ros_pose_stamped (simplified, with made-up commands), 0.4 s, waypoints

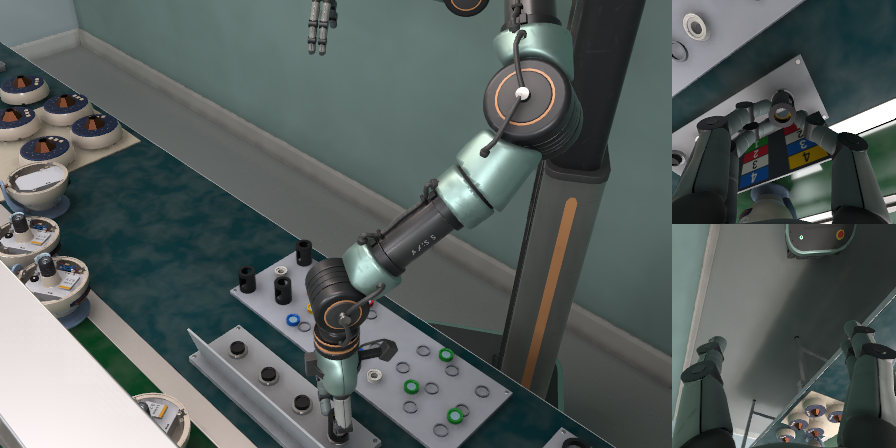R 432 -237 266, 0 0 -100, 0 100 0, 126, tips 0 -75 146, 12 74 147, -12 74 147. L 205 602 58, 0 0 -100, -43 90 0, 21, tips 0 19 145, 12 -21 146, -12 -17 146. Base. Camera 61 1229 893, 18 -77 -61, -97 -23 1
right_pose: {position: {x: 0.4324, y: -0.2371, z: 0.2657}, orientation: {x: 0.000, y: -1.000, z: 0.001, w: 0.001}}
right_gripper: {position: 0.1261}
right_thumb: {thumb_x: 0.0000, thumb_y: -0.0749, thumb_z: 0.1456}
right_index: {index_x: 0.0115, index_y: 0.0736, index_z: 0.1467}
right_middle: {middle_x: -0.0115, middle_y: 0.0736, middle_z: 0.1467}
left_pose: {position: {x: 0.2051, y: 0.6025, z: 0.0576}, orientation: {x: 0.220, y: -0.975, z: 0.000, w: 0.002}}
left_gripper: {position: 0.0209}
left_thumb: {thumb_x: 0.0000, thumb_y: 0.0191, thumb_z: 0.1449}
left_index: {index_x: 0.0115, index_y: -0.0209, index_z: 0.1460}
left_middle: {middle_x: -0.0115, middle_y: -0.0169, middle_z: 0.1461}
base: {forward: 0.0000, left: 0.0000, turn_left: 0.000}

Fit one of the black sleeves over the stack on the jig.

right_pose: {position: {x: 0.4326, y: -0.2366, z: 0.2657}, orientation: {x: 0.000, y: -1.000, z: 0.001, w: 0.000}}
left_pose: {position: {x: 0.2068, y: 0.5991, z: 0.0572}, orientation: {x: -0.247, y: -0.969, z: 0.000, w: -0.001}}
left_gripper: {position: 0.0062}
left_thumb: {thumb_x: 0.0000, thumb_y: 0.0111, thumb_z: 0.1419}
left_index: {index_x: 0.0115, index_y: -0.0119, index_z: 0.1430}
left_middle: {middle_x: -0.0115, middle_y: -0.0149, middle_z: 0.1451}
base: {forward: 0.0000, left: 0.0001, turn_left: 0.000}
